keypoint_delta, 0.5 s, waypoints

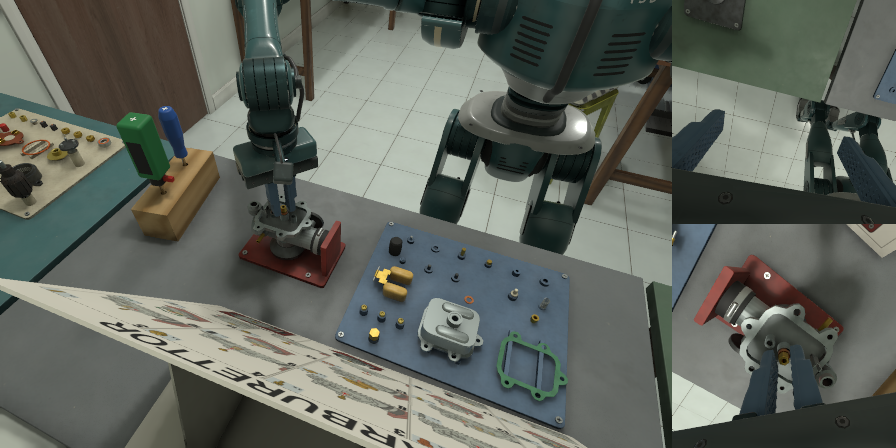R -85 452 465, 0 100 0, -89 0 -46, 14. L 642 256 313, 0 100 0, -93 0 37, 110. Base. Camera 563, 0 73 68, 100 0 0

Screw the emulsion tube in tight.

R500500499473500520528500483 L500500500 B500500500
